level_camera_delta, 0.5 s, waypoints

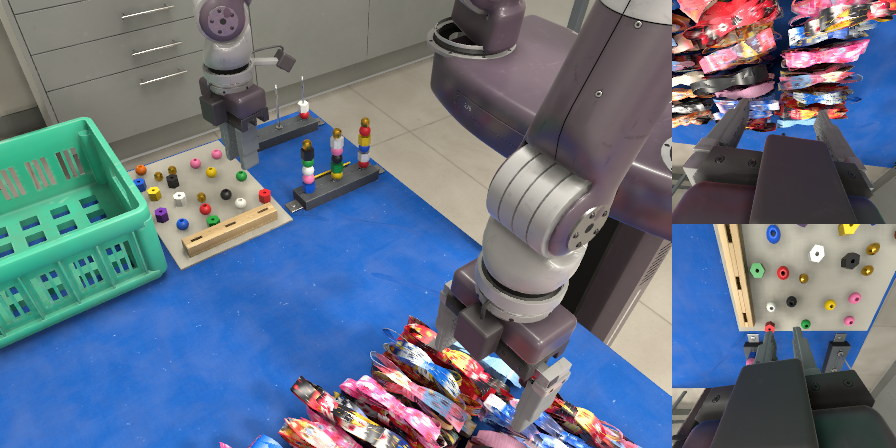R -146 479 674, 0 100 1, -71 -1 70, 26. L 147 459 279, 0 100 0, -56 0 83, 94. Base. Camera 566, 0 68 73, 100 0 0

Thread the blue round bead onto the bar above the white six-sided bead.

R415537424499522500500 L500500500 B500500500
